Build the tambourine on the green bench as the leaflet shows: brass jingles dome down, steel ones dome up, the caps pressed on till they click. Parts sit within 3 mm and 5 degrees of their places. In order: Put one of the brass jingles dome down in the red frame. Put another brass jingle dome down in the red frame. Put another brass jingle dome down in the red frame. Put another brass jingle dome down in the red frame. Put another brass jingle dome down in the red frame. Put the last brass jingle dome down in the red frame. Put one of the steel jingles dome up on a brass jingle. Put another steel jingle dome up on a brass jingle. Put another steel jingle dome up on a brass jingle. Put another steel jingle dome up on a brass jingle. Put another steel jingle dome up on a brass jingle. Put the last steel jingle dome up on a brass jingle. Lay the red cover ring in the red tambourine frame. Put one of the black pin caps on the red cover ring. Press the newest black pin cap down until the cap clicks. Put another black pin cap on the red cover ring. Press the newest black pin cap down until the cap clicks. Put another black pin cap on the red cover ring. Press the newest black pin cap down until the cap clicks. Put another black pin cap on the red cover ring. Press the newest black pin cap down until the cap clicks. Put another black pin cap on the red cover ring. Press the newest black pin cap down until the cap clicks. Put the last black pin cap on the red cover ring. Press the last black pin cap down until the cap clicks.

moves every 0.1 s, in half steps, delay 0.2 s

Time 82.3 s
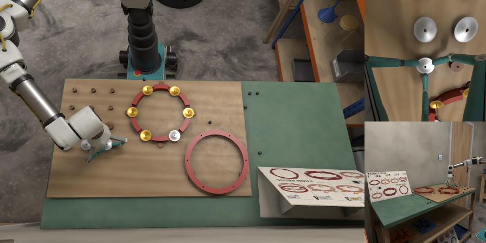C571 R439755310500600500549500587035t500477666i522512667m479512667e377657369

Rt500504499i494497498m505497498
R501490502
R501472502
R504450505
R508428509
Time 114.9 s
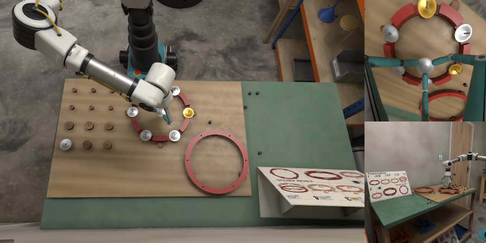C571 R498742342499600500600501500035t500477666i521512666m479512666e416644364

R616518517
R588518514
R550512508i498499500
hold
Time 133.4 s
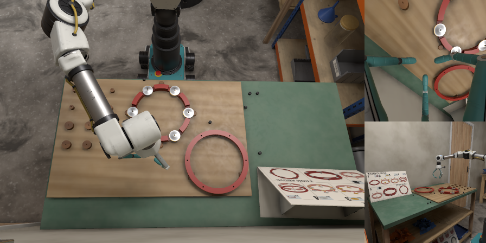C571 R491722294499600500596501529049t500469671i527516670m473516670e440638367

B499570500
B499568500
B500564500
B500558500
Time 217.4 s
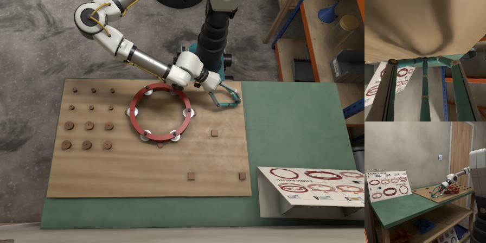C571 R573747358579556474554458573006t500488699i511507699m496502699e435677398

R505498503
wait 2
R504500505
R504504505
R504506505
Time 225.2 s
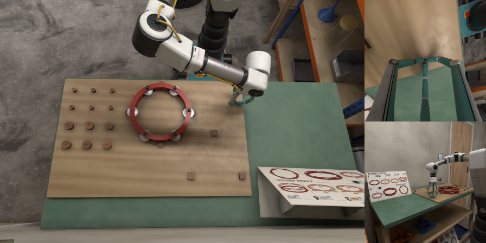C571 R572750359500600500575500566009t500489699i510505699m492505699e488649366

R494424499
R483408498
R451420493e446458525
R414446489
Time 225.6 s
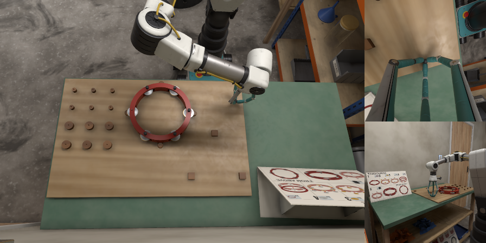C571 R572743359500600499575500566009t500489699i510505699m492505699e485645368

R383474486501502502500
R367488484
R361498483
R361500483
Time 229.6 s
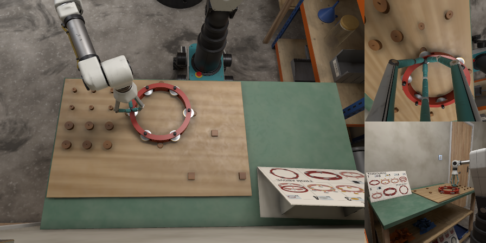C571 R462740345500600500575500566009t500489699i510506699m491505699e420656423

hold
hold
hold
Rt500504498i495497498m505497498
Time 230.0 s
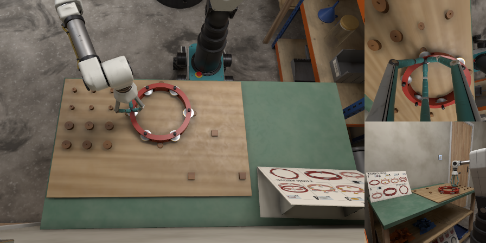C571 R462740345500600500575500566009t500489699i510506699m491505699e420656423

Rt500501499i498499499m502499499
Rt500499500i501500500m499500500
Rt500499500i501501500m499501500
Rt500498500i502501500m499501500
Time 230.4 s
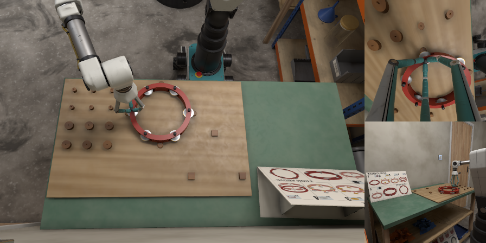C571 R462740345500600500575500566010t500488699i511506699m490505699e420656423

Rt500498500m499501500
R501496502
R501490502m498501500
R501484502
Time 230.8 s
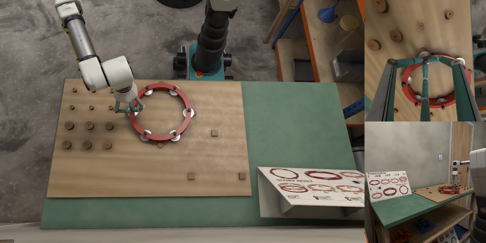C571 R462740345500600500575500566014t500486699i513507699m489507700e420656423

R503480503
R504480502
R504484502t500499501
hold
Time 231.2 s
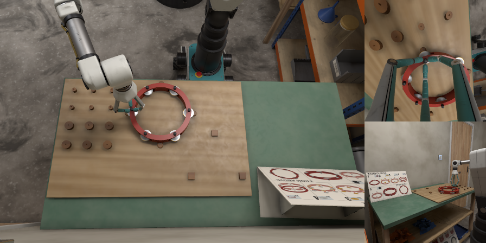C571 R462738345500600500575500566016t500486699i513507699m488507700e420656423

hold
Rt500503500i498499501m503498500
Rt500506500i496498501m504497500
Rt500506500i496498500m504497500
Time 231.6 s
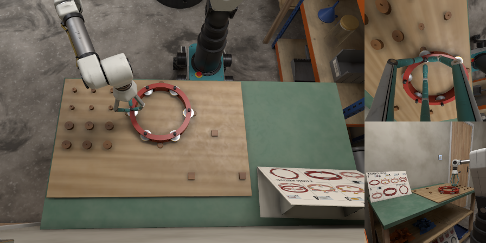C571 R462737345500600500575500566015t500486700i512507699m488507700e420656423

Rt500506500i495497500m505497500
Rt500506500i495497500m505498500
Rt500506500i495497500m505498500
Rt500503499i497498499m502499499
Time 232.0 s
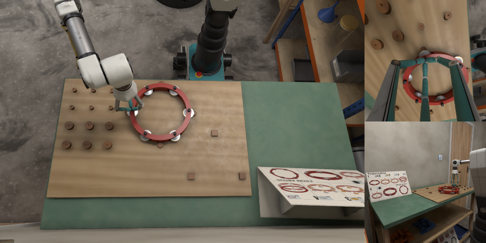C571 R462737345500600500575500566001t500494700i507504700m494504700e420656423

R501500502t500506497i493495497m507495497
R501504502t500507497i492495497m508495497
R501506502
R503508503t500506498
R503510503t500508497i491494496m509494496
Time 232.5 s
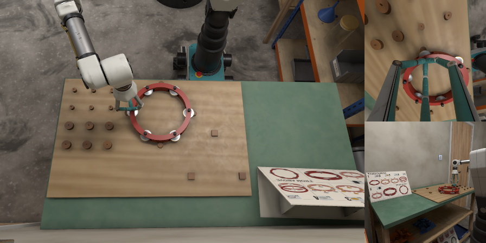C571 R462738345500600500575500566000t500496700i505503700m495503700e420656423

R501512502t500509497i489494496m510493496
hold
R501510502
hold
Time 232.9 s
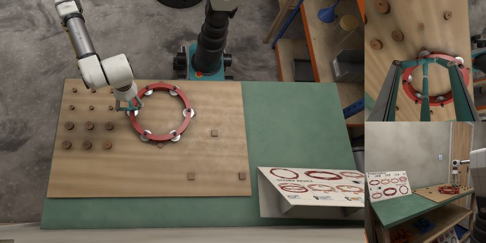C571 R462738345500600500575500566000t500496700i505503700m495503700e420656423

hold
R501494502e500494500
R503476503t500508497i490494496m510494496
R510448502t500498499i500500498m500499498
R521418507t500478501i518510500m482510500
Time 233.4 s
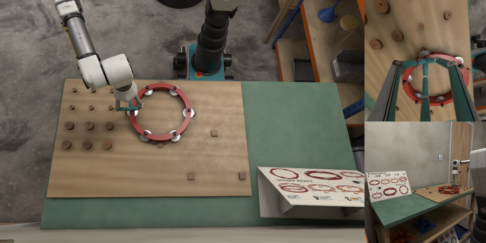C571 R462738345500600500575500566000t500496700i505503700m495503700e420656423

R544404513t500470500i529517500m471517500
R563404518t500469500i527516501m472516501
R575408520
R576414521t500493500e515464480
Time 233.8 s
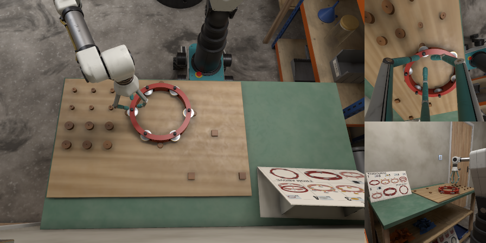C571 R467725346500600499575500566058t500465700i531518700m469518700e421652422

R565428517
R548446515
R527468509
R515484506
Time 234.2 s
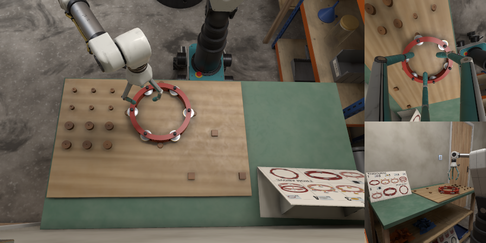C571 R478713349500600499575501566070t500458700i535521700m464521700e423646419

R505494503
hold
hold
hold
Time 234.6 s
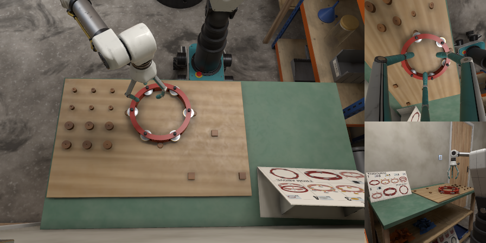C571 R479711349500600500575500566070t500458700i535521700m464521700e424645418

hold
hold
hold
hold
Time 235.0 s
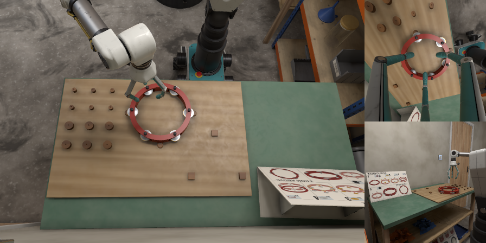C571 R479711349500600500575500566070t500458700i535521700m464521700e424645418

hold
hold
hold
hold
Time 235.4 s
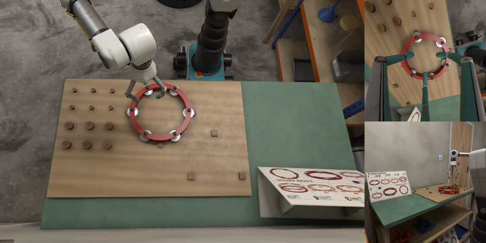C571 R479711349500600500575500566070t500458700i535521700m464521700e424645418

done
